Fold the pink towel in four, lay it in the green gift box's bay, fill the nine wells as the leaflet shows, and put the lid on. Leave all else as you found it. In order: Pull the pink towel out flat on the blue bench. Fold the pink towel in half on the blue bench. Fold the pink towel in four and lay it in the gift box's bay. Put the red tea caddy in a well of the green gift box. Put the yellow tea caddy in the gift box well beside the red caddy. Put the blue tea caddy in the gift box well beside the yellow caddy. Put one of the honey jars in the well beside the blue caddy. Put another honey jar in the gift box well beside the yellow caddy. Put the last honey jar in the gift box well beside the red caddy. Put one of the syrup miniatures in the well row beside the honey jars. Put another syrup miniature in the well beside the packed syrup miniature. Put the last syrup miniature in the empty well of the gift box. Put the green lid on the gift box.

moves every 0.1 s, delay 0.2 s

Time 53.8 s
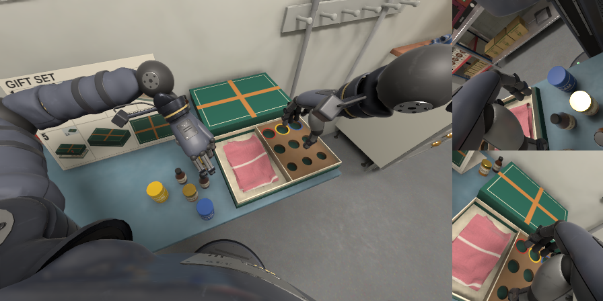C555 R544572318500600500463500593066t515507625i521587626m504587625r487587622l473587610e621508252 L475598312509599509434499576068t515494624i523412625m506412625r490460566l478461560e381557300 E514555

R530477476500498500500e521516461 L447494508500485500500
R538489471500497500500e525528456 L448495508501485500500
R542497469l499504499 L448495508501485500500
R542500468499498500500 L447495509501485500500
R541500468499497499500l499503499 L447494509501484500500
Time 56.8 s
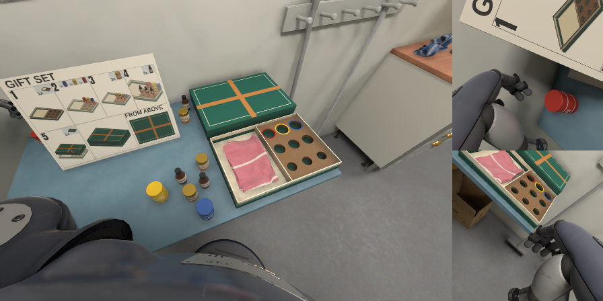C555 R620586259500600500448500586066t515506625i521587626m504587625r487587622l472589609e617581177 L319603349473596503485499401068t515494624i523412625m506412625r490460566l478461560e365543259 E514555

L501517505
R500500499 L501506501
L501500500
hold
hold
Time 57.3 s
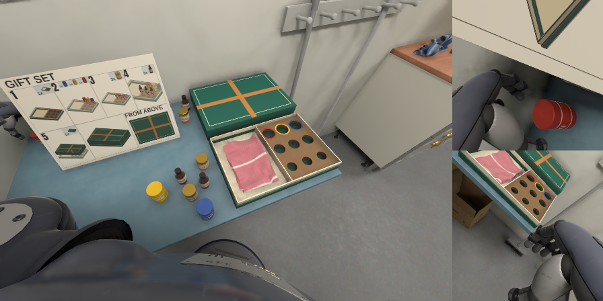C555 R620586259500600500448500586066t515506625i521587626m504587625r487587622l472589609e617581177 L319613355473596504485499401068t515494624i523412625m506412625r490460566l478461560e365546265 E514555

hold
L501508500t500495500i500504500m500505500
L503515499
L503519499t500495500i500505500m500505500
L501518500t500496500i500505500m500505500
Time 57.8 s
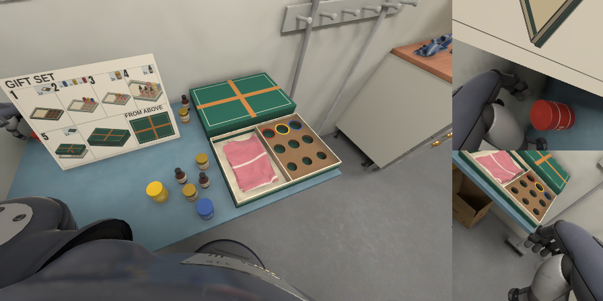C555 R620586259500600500448500586066t515506625i521587626m504587625r487587622l472589609e617581177 L320616355473596504485499401061t515491624i523415625m506415625r490460566l478461560e365546265 E514555

L500514501t500496500i500505500m500505500
L500510500t500496500i500505500m500505500
L500505499t500496500i500505500m500505500
Lt500496500i500505500m500505500
Lt500496500i500505500m500505500
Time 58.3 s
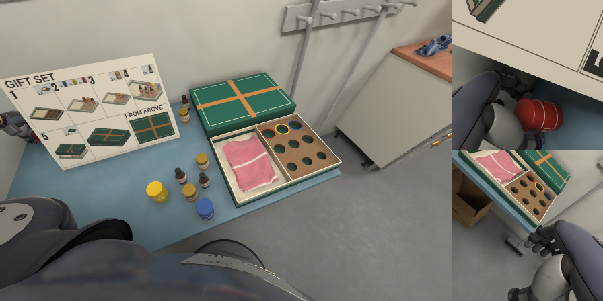C555 R620586259500600500448500586066t515506625i521587626m504587625r487587622l472589609e617581177 L320623355473596504485500401048t515485624i523422626m506423625r490460566l478461560e366548267 E514555

Lt500496500i500505500m500505500
Li500502500m500501500
Lt501487498i500505499m500504498r500500498l501499498
Lt501479496i499509498m500508497r500500497
Lt502478495i499510498m500509497r500500497l501500497
Lt502478495i499512497m500511497r500500497l501500497
Lr500500497
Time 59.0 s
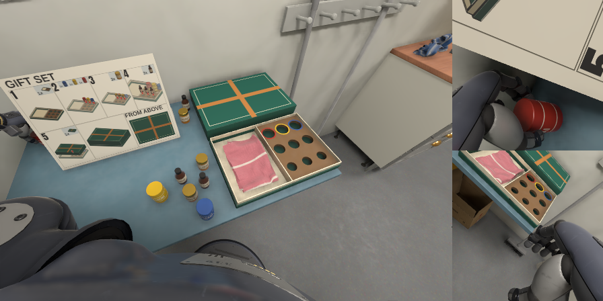C555 R620586259500600500448500586066t515506625i521587626m504587625r487587622l472589609e617581177 L320623355473596504485499401041t515482624i524425625m506426625r490460564l479460558e366548267 E514555

Lr500500497l500500498
Re500500500 Lr500500497l500500498e500504498
hold
Re500500500 Lr500499497l500499498e499505498
L500500500
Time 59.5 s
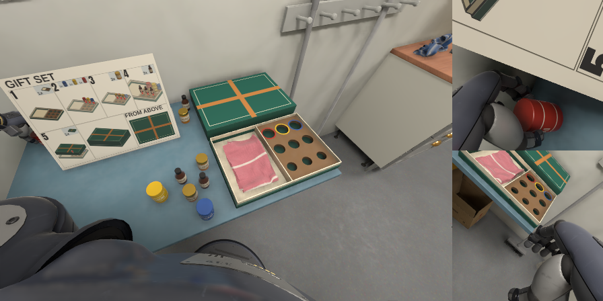C555 R620586259500600500448500586066t515506625i521587626m504587625r487587622l472589609e617581177 L320623355473596504485499401041t515482624i524426625m506427625r490460559l479460554e366549267 E514555

Re500500500 Le500505498
Li498512498r500499499l500499498
L500498500e500505497
Re501502501 L500489499e499504494
L500476499t501478495r499499499
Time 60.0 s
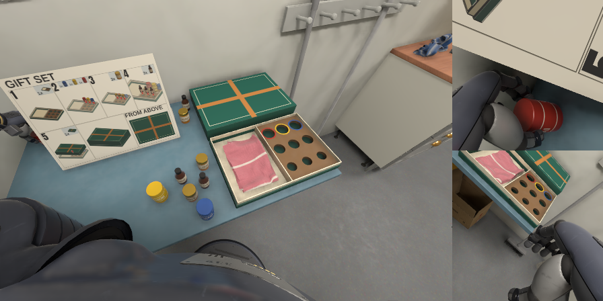C555 R620586259500600500448500586066t515506625i521587626m504587625r487587622l472589609e617581177 L320623355473596503485499401041t516482624i524426625m506427625r490459557l478459551e365551265 E514555

L501465495
L501458488
L500456479
L500457472e499499468
L501457468e501501466
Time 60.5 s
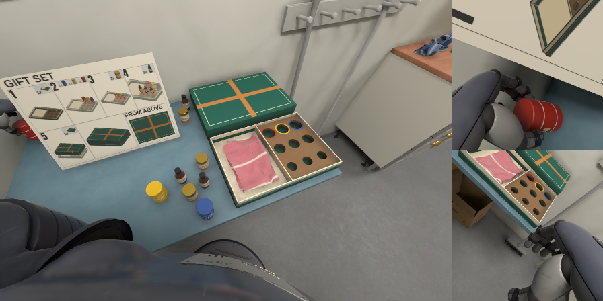C555 R620585259500600500448500586066t515506625i521587626m504587625r487587622l472589609e617581177 L320604350473596504485500401041t515482624i524426625m506427625r490458556l478459551e364550255 E514555

L503458467500501500500
L511459471
L522461476500501499500
L535469486500502499500
L546478497
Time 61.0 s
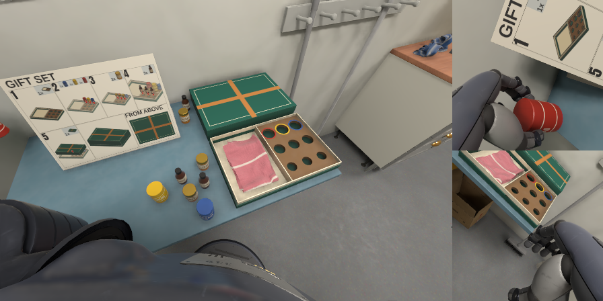C555 R620586259500600500448500586066t515506625i521587626m504587625r487587622l472589609e617581177 L325582334472596504484500401041t515482624i524426625m506427625r490458556l478459551e365549238 E514555

L551487506499501500500
L551494512499501500500
L551499516500502499500e499498505
L551502518e498500511
L550503518e497501516
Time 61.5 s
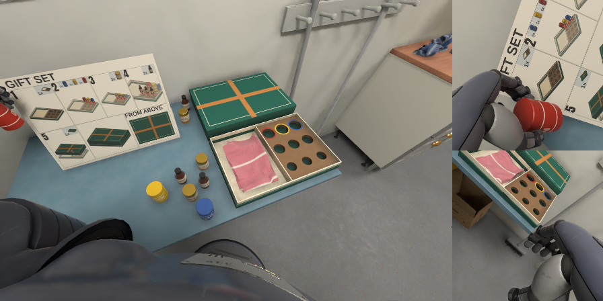C555 R620586259500600500448500586066t515506625i521587626m504587625r487587622l472589609e617581177 L355575338473596505481500402041t515482624i524426625m506427625r490458556l478459551e366546235 E514555

L550504519500501500500
L550504519500502500500
L550504518
L550504518500501499500
L551504518500501499500
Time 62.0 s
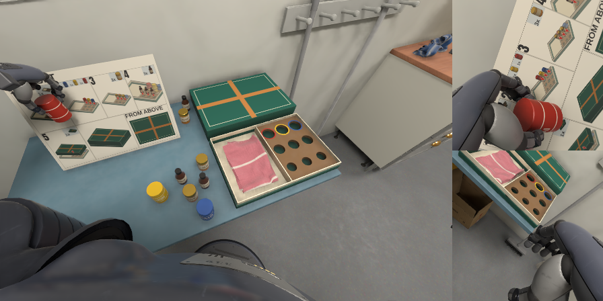C555 R620587259500600500448500586066t515506625i521587626m504587625r487587622l472589609e616581177 L380578347472596505480500402041t515482624i524426625m506427625r490458556l478459551e364546247 E514555

L551504517500502500500
L551505516
L551506514500501500500
L551506513
L551506511500501500500
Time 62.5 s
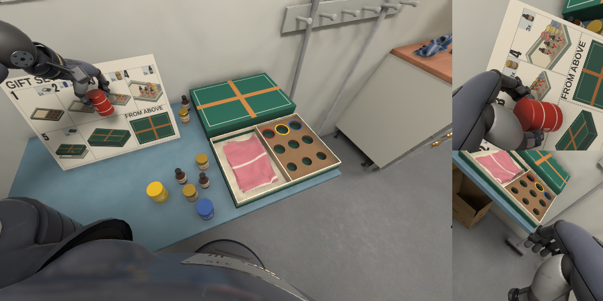C555 R620587259500600500448500586066t515506625i521587626m504587625r487587622l472589609e616581177 L408580356473596506477500403041t515482624i524426625m506427625r490458556l478459551e366548268 E514555

L552507509
L552508508500501500500
L552508507500502500500
L552509505e526506543
L552510503500501500500e529504541
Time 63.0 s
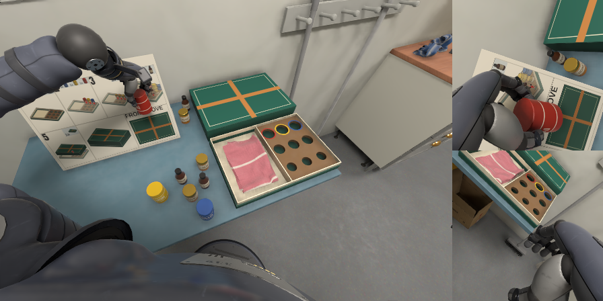C555 R620587259500600500448500586066t515506625i521587626m504587625r487587622l472589609e616581177 L439585362473596506475500403041t515482624i524426625m506427625r490458556l478459551e376552293 E514555

L552509502
L553510501500501499500
L553511500e538503535
L552511500500501500500e539501532
L552510500e544504530
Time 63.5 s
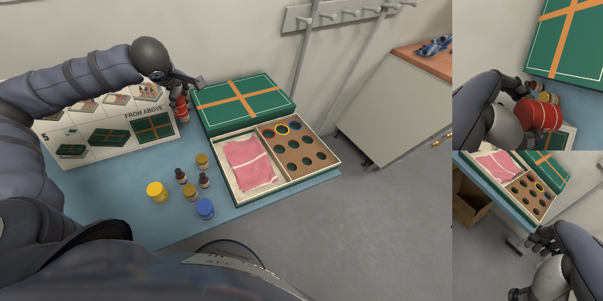C555 R620586259500600500448500586066t515506625i521587626m504587625r487587622l472589609e616581177 L466590363474596507474500403041t515482624i524426625m506427625r490458556l478459551e394555314 E514555

L552510500500502500500e544505526
L552510500e547504523
L552510500
L552511500501501500500
L552511500
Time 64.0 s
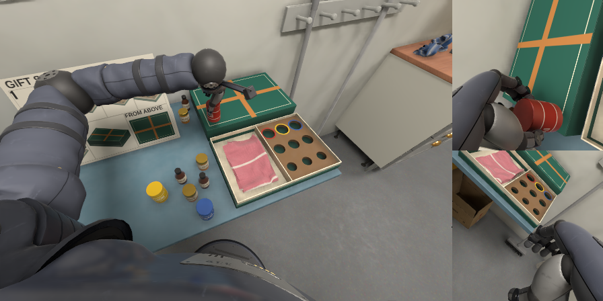C555 R620586259500600500448500586066t515506625i521587626m504587625r487587622l472589609e617581177 L495596363473596507472499404041t515482624i524426625m506427625r490458556l478459551e420557329 E514555

L552511499500501499500
L552510499500502499500e549504505
L552510500e550502502
L552510500e550501499
L550512500500501500500
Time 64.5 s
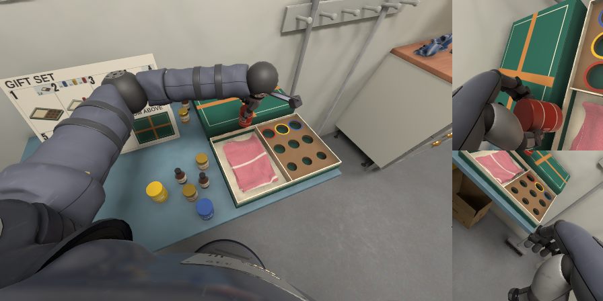C555 R620586259500600500448500586066t515506625i521587626m504587625r487587622l472589609e617581177 L526603363474596508470499405041t515482624i524426625m506427625r490458556l478459551e448560333 E514555

L546514500
L531518500
L513520500501501499500
L502515500
hold
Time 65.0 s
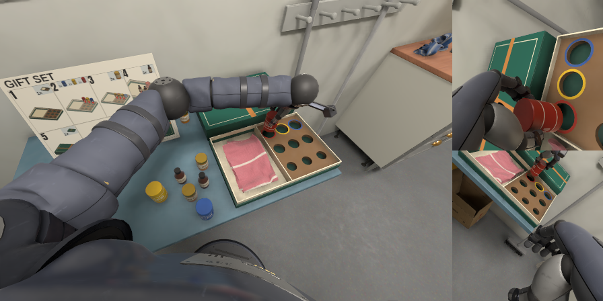C555 R620586259500600500448500586066t515506625i521587626m504587625r487587622l472589609e616581177 L543610363473596508469499405041t515482624i524426625m506427625r490458556l478459551e467563330 E514555

hold
hold
L500504500
L499508500
L499509500
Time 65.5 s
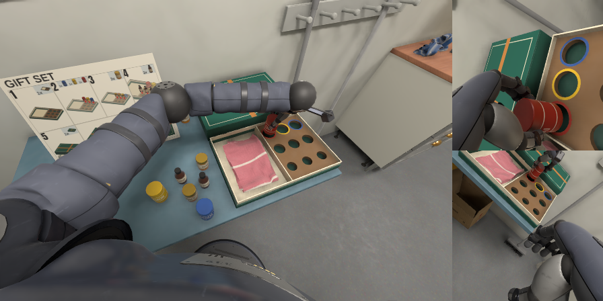C555 R620586259500600500448500586066t515506625i521587626m504587625r487587622l472589609e616581177 L543613363474596509468500405041t515482624i524426625m506427625r490458556l478459551e467564329 E514555

L500508500
L500510500
L500512500
L500513500
L500511500
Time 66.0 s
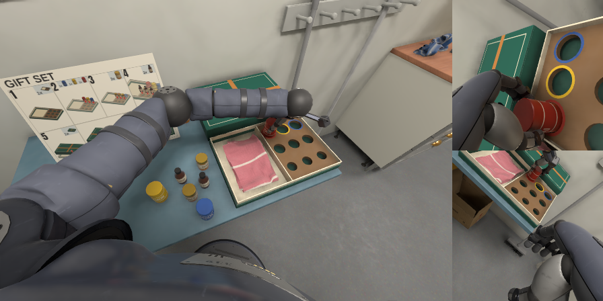C555 R620586259500600500448500586066t515506625i521587626m504587625r487587622l472589609e617581177 L543618363474596509468500405041t515482624i524426625m506427625r490458556l478459551e467568329 E514555

L500506500
hold
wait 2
Lt500489498i500506499m500505499
L499499500t500499500i500501500m500501500
L499498500t500501500i500498500m500499500
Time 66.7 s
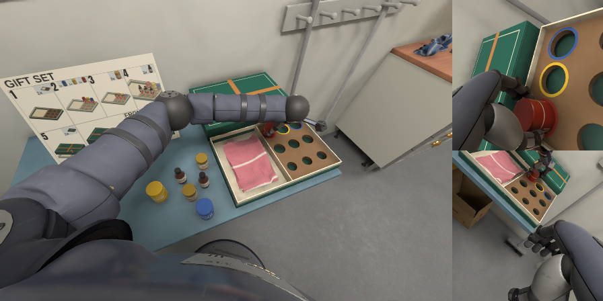C555 R620586259500600500448500586066t515506625i521587626m504587625r487587622l472589609e617581177 L544622363474596509468500405041t515482624i524426625m506426625r490458556l478459551e467569328 E514555

L500495500t500502500i500497500m500497500
L500485500t500503500i500496500m500496500e500490502
L498476498499501500500t500507500i500493500m500492500r500501502l500501501e496485504
L486474491498505499500t500510500i500490500m500489500r501503503l501503503e480488507
L474478484496510498500r500501506l501502505e461492509
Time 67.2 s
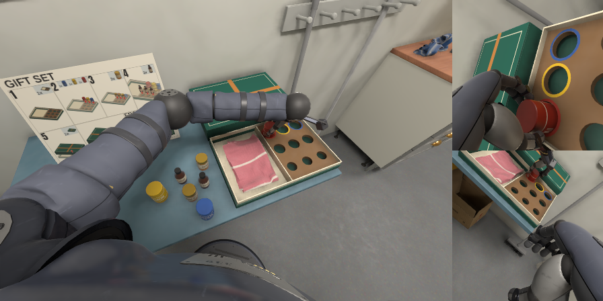C555 R620586259500600500448500586066t515506625i521587626m504587625r487587622l472589609e616581177 L543617363474596509468500405049t515486624i524422625m506423625r490458556l478459551e466566329 E514555

L464486479495513497500t500504500i500495500r500500504e449498507
L458496475494515496500m500498500r500501503l500500502e442502503
L457500474493516496500r500500502l500499503
L458500473493517497500r500500502l500500504
L459500473493517497500r500500502l500500503
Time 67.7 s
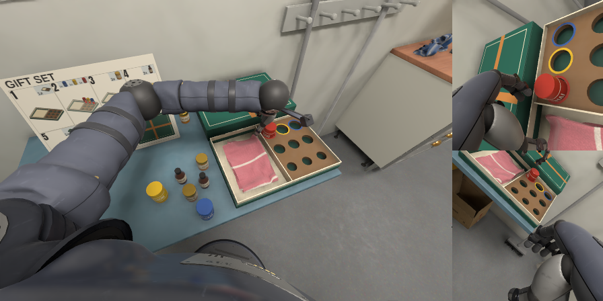C555 R620586259500600500448500586066t515506625i521587626m504587625r487587622l472589609e617581177 L527610353481598506448495415067t515494624i524412626m506412625r490460562l478461556e439565332 E514555

L458501473493516496500r500500502
L458501474493516496500r500500502
L458501474493516497500l501500500
L458500474493516496500
L458500474493517496500
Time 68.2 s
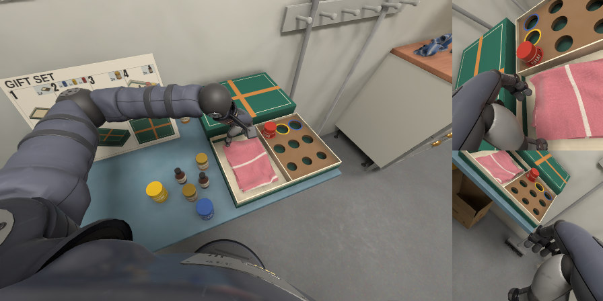C555 R620586259500600500448500586066t515506625i521587626m504587625r487587622l472589609e617581177 L505610338488599499424491436067t515494624i524412626m506412625r490460566l478461559e408566322 E514555

L459500474493517497500e451489464
L459500474493516497500e457486462
L459501474493516496500
L459501474493516496500
L459500475493516496500
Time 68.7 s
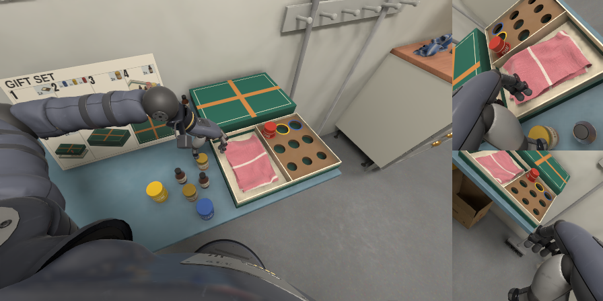C555 R620586259500600500448500586066t515506625i521587626m504587625r487587622l472589609e617581177 L482610323494599490407490464067t515494624i524412626m506412625r490460566l479461559e382560301 E514555

L458500475493517497500
L458501475493517497500
L459501475493516496500
L460501475493516496500
L463502477493515497500
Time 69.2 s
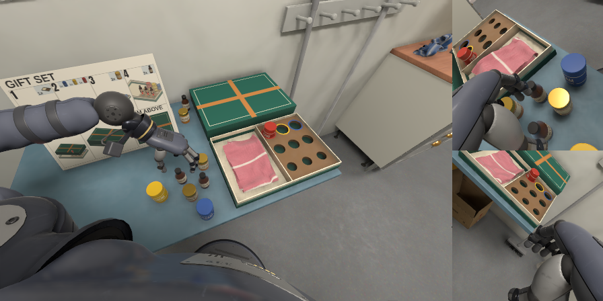C555 R620586259500600500448500586066t515506625i521587626m504587625r487587622l472589609e617581177 L459610308496598480400495495067t515494624i524412626m506412625r490460566l479461559e369552278 E514555

L474507484495511499500
L485511492497506500500
L493509497
hold
L500500500500500500500
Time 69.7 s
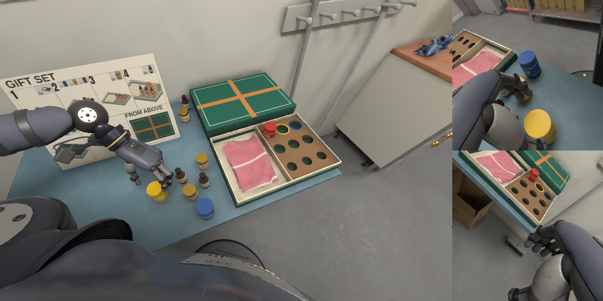C555 R620586259500600500448500586066t515506625i521587626m504587625r487587622l472589609e617581177 L445613299496596473401500515067t515494624i524412626m506412625r490460566l479461559e366548269 E514555

hold
L500501500t500496500i500504500m500504500
L500508500t500495500m500505500
L500516500t500495500i500504500m500505500
L500518500t500495500i500505500m500505500
L500517501t500496500m500505500
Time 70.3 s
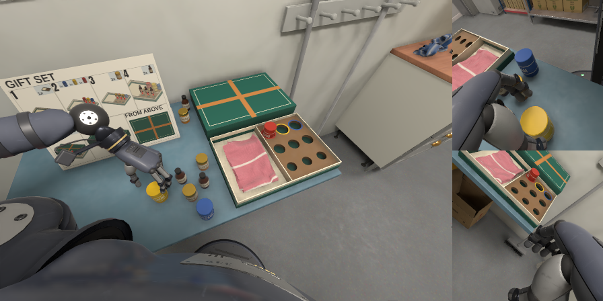C555 R620586259500600500448500586066t515506625i521587626m504587625r487587622l472589609e616581177 L445617299496596473401500515059t515490624i524416626m506417625r490460566l479461559e366548270 E514555

L500514500t500496500i500505500m500505500
L500510500t500496500i500505500m500505500
L500505500t500496500i500505500m500505500
L500502500t500496500i500505500m500505500
Lt499500500i500506500m500501500
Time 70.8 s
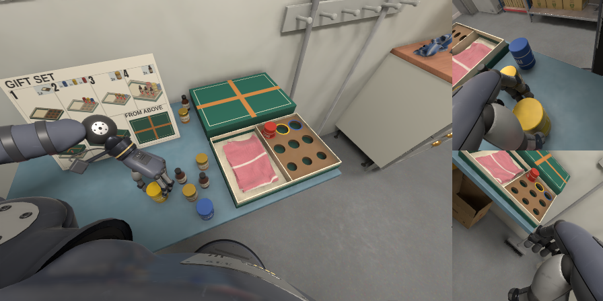C555 R620586259500600500448500586066t515506625i521587626m504587625r487587622l472589609e617581177 L445623299496596473401500515047t515485624i524423626m506423625r490460566l479461559e367550272 E514555

Li500506500m500499500
Lt500496499i500502499m500503499
Lt501486498i499504499m500507498r500499498l500500498
Lt502477496i499508498m500510497r500500497
Lt502477495i499510498m500510497r500500497l501500497
